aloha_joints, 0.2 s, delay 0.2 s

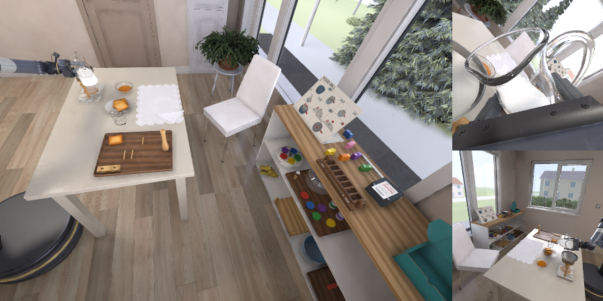R joints -40 74 44 82 -58 -129, 751 336 238, 94 -30 -14, 1 -42 91, 90. Torso joints 518. Base. Camera 591 -1137 942, 49 45 -74, 76 -64 11
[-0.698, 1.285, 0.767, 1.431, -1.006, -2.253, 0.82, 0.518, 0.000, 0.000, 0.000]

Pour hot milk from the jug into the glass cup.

[-0.703, 1.300, 0.744, 1.417, -1.028, -2.308, 0.65, 0.518, 0.000, 0.000, 0.000]
